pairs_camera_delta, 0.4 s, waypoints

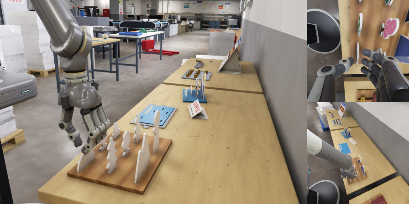R -199 112 722, 3 95 31, 95 7 -31, 20, tips 0 -23 175, 30 21 178, 0 21 178, -30 21 178. Camera 439, 2 -94 -33

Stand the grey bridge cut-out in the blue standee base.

position x=-1 y=+38 z=+14 rotation rx=+0.0 ry=-0.9 rz=-0.5 grip=-1 thumb thumb_x=+0 thumb_y=+0 thumb_z=-1 index index_x=+0 index_y=+0 index_z=-1 middle middle_x=+0 middle_y=+0 middle_z=-1 ring ring_x=+0 ring_y=+0 ring_z=-1
